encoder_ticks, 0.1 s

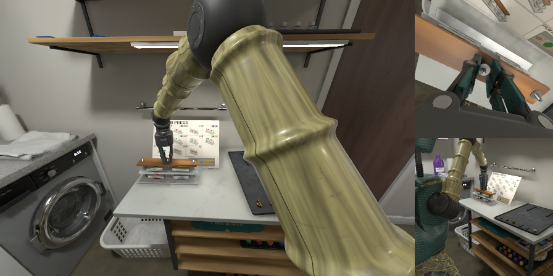R joints 144 -13 19 85 -1 -58 23, 779 79 136, 0 0 -100, 1 -100 0, 21. Torso joints 458. Base. Camera 141 -17 539, 89 -16 -42, -18 -98 0
3691,1898,2266,3015,2036,1393,2314,21,458,0,0,2048

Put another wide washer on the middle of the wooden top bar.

3691,1898,2266,3015,2036,1393,2314,33,458,0,0,2048
